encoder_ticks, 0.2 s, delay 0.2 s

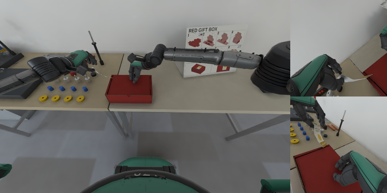R joints 97 27 -101 90 77 -38 47, 547 68 899, -14 28 -95, 87 49 2, 17, tips 15 31 124, 21 62 126, 4 62 125, -13 63 121, -28 65 110. L joints 51 78 -52 120 26 -35 59, 575 274 967, 50 -8 -86, -85 13 -50, 21, tips 15 -28 124, 21 -64 126, 5 -64 126, -13 -64 121, -28 -66 110. Torso joints 234. Base. Head 0 45. Camera 137 0 1277, 61 0 -80, 0 -100 0
3149,2350,902,3071,2922,1611,2581,17,15,31,124,21,62,126,4,62,125,-13,63,121,-28,65,110,2627,2933,1460,3408,2343,1645,2723,21,15,-28,124,21,-64,126,5,-64,126,-13,-64,121,-28,-66,110,234,0,0,2048,2049,2560

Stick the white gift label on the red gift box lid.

3165,2385,931,3092,2981,1581,2522,17,14,31,125,21,62,126,4,62,126,-14,70,124,-28,65,110,2665,2925,1482,3438,2391,1582,2699,20,15,-29,124,21,-64,126,5,-64,126,-13,-64,122,-28,-66,109,234,0,0,2048,2048,2560
